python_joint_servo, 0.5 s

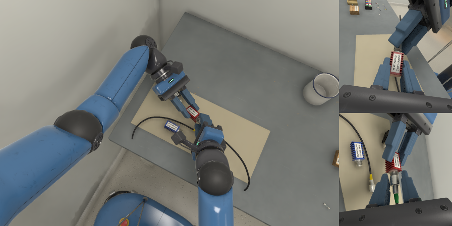R joints -29 -6 107 1 -53 108, 505 21 117, 65 37 -66, 71 2 71, 26. L joints 5 31 44 58 -105 65, 527 69 101, -31 -85 -42, -94 34 0, 24. Torso joints 762. Base. Camera 268 3 871, 27 14 -95, 48 -88 0
right.servo_j([-0.502, -0.102, 1.870, 0.017, -0.919, 1.892])
right.gripper.move(0.026)
left.servo_j([0.083, 0.548, 0.760, 1.020, -1.832, 1.140])
left.gripper.move(0.024)
torso.move(0.762)
base.move(0.000, 0.000, 0.000)

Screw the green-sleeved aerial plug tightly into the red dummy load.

right.servo_j([-0.543, -0.213, 1.755, -0.193, -0.355, 1.683])
right.gripper.move(0.027)
left.servo_j([0.083, 0.548, 0.761, 1.021, -1.833, 1.140])
left.gripper.move(0.000)
